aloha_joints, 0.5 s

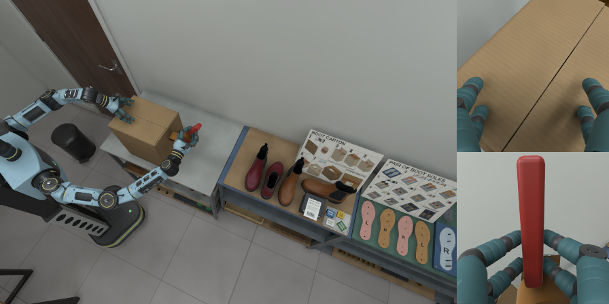R joints 78 63 -58 50 143 -37 58, 705 -514 445, 95 31 -1, 25 -77 -58, 15, tips 18 -16 130, 19 15 131, -19 15 131, -19 -15 130. L joints 93 1 -67 69 65 -77 118, 593 -124 378, 51 -39 -77, -61 -79 0, 110, tips 18 63 131, 19 -63 131, -19 -63 131, -19 63 131. Torso joints 769. Base. Camera 352 -1082 1482, 33 30 -89, 66 -75 0
[1.623, 0.015, -1.165, 1.199, 1.136, -1.347, 2.058, 0.98, 0.018, 0.063, 0.131, 0.019, -0.063, 0.131, -0.019, -0.063, 0.131, -0.019, 0.063, 0.131, 1.358, 1.104, -1.005, 0.879, 2.497, -0.644, 1.012, 0.13, 0.018, -0.016, 0.130, 0.019, 0.015, 0.131, -0.019, 0.015, 0.131, -0.019, -0.015, 0.130, 0.769, 0.000, 0.000, 0.000]

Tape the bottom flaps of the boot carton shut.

[1.617, 0.016, -1.169, 1.197, 1.134, -1.340, 2.052, 0.98, 0.018, 0.063, 0.131, 0.019, -0.063, 0.131, -0.019, -0.062, 0.131, -0.019, 0.062, 0.132, 1.363, 1.189, -1.049, 1.085, 2.440, -0.535, 1.156, 0.00, 0.018, 0.011, 0.117, 0.019, -0.029, 0.095, -0.019, -0.030, 0.092, -0.019, 0.028, 0.098, 0.769, 0.000, 0.000, 0.000]
